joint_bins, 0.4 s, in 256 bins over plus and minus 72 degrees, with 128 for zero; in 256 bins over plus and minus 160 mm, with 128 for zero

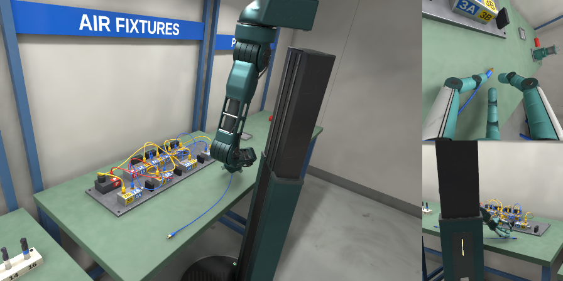R joints 127 -21 93 49 -67 0, 11 -303 45, -19 -81 -55, -91 -8 42, 25, tips 0 -21 152, 18 10 152, -18 10 152. Torso joints 832. Base. Camera 277 910 730, -10 -91 -41, -99 5 12

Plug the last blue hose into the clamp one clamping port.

128 129 127 128 128 127 43 128 128 128 128 128 128 128 128 128 128 128 128 128
